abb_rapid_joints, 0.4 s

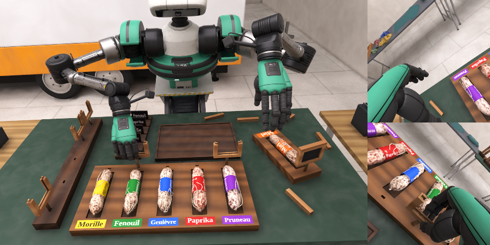R joints 84 64 -80 122 55 -66 53, 500 -171 916, -1 2 -100, 98 19 -1, 8, tips 15 33 124, 21 57 126, 4 55 126, -13 51 122, -28 53 110. L joints 90 47 -52 98 62 -94 39, 580 215 1110, 0 0 -100, -100 1 0, 96, tips 15 12 123, 21 -106 124, 4 -106 125, -13 -107 122, -28 -104 102. Torso joints 230. Base. Camera 1141 22 1485, -82 -2 -57, 1 100 -5
T_ROB_R: MoveAbsJ [83.6,63.8,-80.4,122.1,55.1,-65.6,53.1], vmax, fine, tool0;
T_ROB_R: g_MoveTo 8.4;
T_ROB_R: Set_thumb [15.5,32.9,124.2];
T_ROB_R: Set_index [21.0,57.5,125.5];
T_ROB_R: Set_middle [4.5,55.1,125.5];
T_ROB_R: Set_ring [-12.7,51.3,121.9];
T_ROB_R: Set_little [-27.6,53.4,109.7];
T_ROB_L: MoveAbsJ [89.6,47.3,-52.4,97.9,61.5,-94.1,39.2], vmax, fine, tool0;
T_ROB_L: g_MoveTo 96.0;
T_ROB_L: Set_thumb [15.1,12.0,123.1];
T_ROB_L: Set_index [21.1,-105.7,124.2];
T_ROB_L: Set_middle [4.0,-106.2,125.3];
T_ROB_L: Set_ring [-12.5,-106.9,121.6];
T_ROB_L: Set_little [-28.1,-104.4,102.2];
Set_torso [229.8];
Set_base [0.0,0.0,0.0];

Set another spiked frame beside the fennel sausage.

T_ROB_R: MoveAbsJ [82.1,63.9,-81.1,121.8,53.5,-64.1,53.1], vmax, fine, tool0;
T_ROB_R: g_MoveTo 0.0;
T_ROB_R: Set_thumb [15.4,38.9,122.2];
T_ROB_R: Set_index [21.0,53.5,123.5];
T_ROB_R: Set_middle [4.5,54.1,124.5];
T_ROB_R: Set_ring [-12.7,50.3,120.9];
T_ROB_R: Set_little [-27.5,53.4,109.7];
